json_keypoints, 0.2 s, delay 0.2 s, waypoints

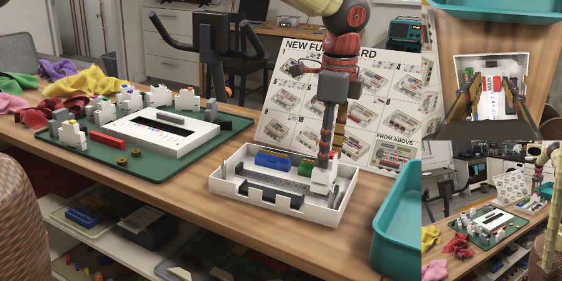R 685 -383 108, 1 1 -100, -93 -37 -1, 44. Base. Camera 24 -811 480, 58 70 -42, 77 -63 0
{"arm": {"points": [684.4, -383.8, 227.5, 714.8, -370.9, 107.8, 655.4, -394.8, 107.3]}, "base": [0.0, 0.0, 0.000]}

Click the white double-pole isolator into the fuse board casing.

{"arm": {"points": [686.3, -386.5, 217.1, 710.1, -376.1, 97.4, 663.6, -394.8, 96.9]}, "base": [-0.1, 0.6, 0.000]}
